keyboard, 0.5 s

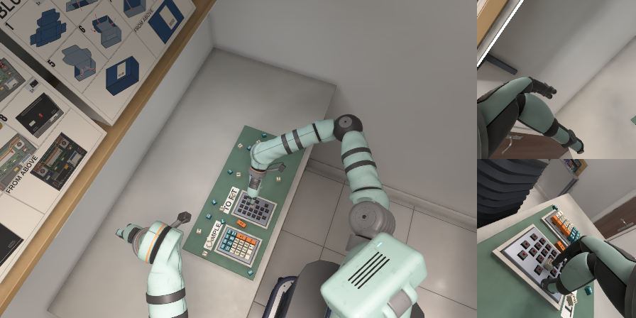R 29 1213 462, -1 100 -2, -40 -2 -92, 17, tips 12 18 105, 13 58 104, 6 37 62. L -244 811 201, 0 100 0, 92 0 -40, 81, tips 13 10 103, 18 -89 104, 3 -90 105. Base. Camera 2113, -2 89 46, 100 3 0

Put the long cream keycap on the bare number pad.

R> a29 r24 s26 i2 e11 l1 z2 index 1 -3 -1 L> w1
